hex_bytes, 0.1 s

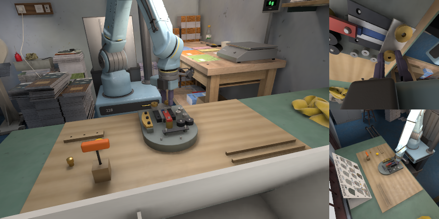R 7 273 619, 0 100 0, -73 0 68, 22. Camera 349, -2 44 90, 100 4 0

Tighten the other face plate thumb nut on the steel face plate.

81A8038007FE800A9BFFF
